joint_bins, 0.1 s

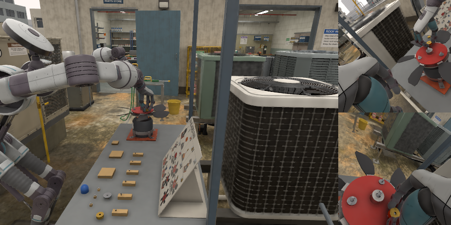R joints 139 28 -108 101 85 -44 32, 752 89 213, 0 0 -100, 68 74 0, 17, tips 21 38 153, 34 74 154, 9 76 154. L joints 148 84 -99 115 97 -67 6, 637 413 330, 1 0 -100, -89 46 0, 27, tips 21 -35 153, 34 -81 155, 9 -82 155. Torso joints 378. Base. Camera 752 -1294 637, 10 94 -31, 99 -10 2

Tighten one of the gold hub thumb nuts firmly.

131 125 126 131 114 116 164 5 128 128 128 128 128 128 128 128 128 128 128 128 128 128 128 128 57 128 128 128 128 128 128 128 128 128 128 128 128 128
